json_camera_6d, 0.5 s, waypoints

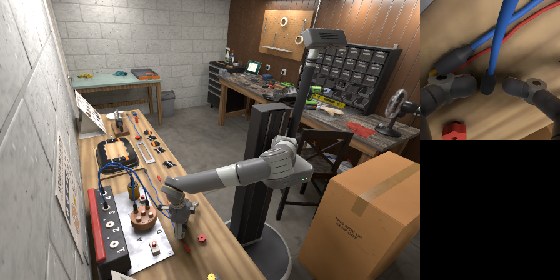R -117 405 1016, 9 79 61, 18 -61 77, 28, tips 0 -27 158, 30 125 157, 0 24 160, -30 122 159. Base. Camera 867, 5 -87 -49
{"arm": {"position": [-0.117, 0.405, 1.016], "rotation": [-0.980, -0.043, 0.193, 0.178, -0.613, 0.770], "gripper": 0.028, "thumb": [0.000, -0.027, 0.158], "index": [0.030, 0.125, 0.157], "middle": [0.000, 0.024, 0.160], "ring": [-0.030, 0.122, 0.159]}, "base": [0.000, 0.000, 0.000]}

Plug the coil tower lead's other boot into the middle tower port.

{"arm": {"position": [-0.117, 0.405, 1.016], "rotation": [-0.980, -0.045, 0.193, 0.180, -0.614, 0.769], "gripper": 0.017, "thumb": [0.000, -0.022, 0.158], "index": [0.030, 0.126, 0.156], "middle": [0.000, 0.019, 0.160], "ring": [-0.030, 0.125, 0.156]}, "base": [0.000, 0.000, 0.000]}
